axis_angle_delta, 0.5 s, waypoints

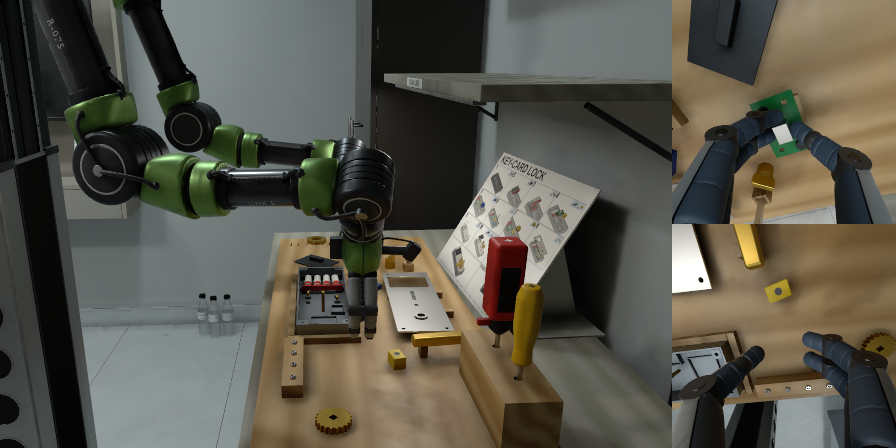R 518 -272 92, 0 1 -100, -5 -100 -1, 39, tips 0 -29 146, 12 27 147, -12 27 147. L 563 218 43, 0 0 -100, 42 91 0, 10, tips 0 15 146, 12 -9 147, -12 -15 147. Base. Camera 439 -1056 465, 5 96 -27, 100 -5 0

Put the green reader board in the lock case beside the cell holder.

right position: 0.0 0.0 0.0; gripper: 3.9; thumb: 0.0 0.0 0.0; index: 0.0 -0.1 0.0; middle: 0.0 0.0 0.0
left position: 0.0 0.0 0.0; gripper: 0.0; thumb: 0.0 -0.9 -0.4; index: 0.0 0.7 -0.3; middle: 0.0 0.8 -0.3
base: 0.0 0.0 0.0
